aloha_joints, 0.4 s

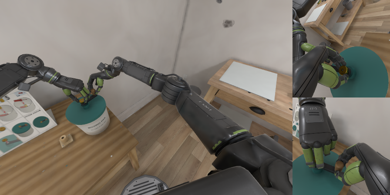R joints 80 0 -74 44 109 -51 -7, 591 157 232, -29 45 -84, 68 71 15, 15, tips 16 32 124, 24 63 125, 7 61 125, -10 43 56, -22 41 51. L joints 90 43 -86 68 124 -82 -73, 538 215 231, 0 -1 -100, 11 99 -1, 21, tips 16 -29 124, 24 -65 125, 6 -65 125, -9 -41 58, -21 -40 52. Torso joints 471. Base. Camera 104 -18 621, 68 -18 -72, -25 -97 0
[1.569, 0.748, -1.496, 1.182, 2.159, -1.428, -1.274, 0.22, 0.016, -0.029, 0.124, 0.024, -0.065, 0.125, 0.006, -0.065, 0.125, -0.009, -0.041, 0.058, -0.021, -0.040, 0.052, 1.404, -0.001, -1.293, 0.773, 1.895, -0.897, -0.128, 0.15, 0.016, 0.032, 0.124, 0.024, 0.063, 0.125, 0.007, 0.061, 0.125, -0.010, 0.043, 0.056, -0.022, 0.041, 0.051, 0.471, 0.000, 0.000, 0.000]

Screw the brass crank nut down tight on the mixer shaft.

[1.574, 0.461, -1.489, 0.754, 2.106, -1.906, -1.950, 0.06, 0.015, -0.038, 0.121, 0.023, -0.059, 0.124, 0.006, -0.061, 0.124, -0.010, -0.042, 0.057, -0.021, -0.041, 0.051, 1.400, -0.002, -1.294, 0.774, 1.894, -0.894, -0.129, 0.00, 0.020, 0.061, 0.111, 0.021, 0.045, 0.118, 0.006, 0.050, 0.120, -0.011, 0.043, 0.055, -0.021, 0.041, 0.052, 0.473, 0.000, 0.000, 0.000]
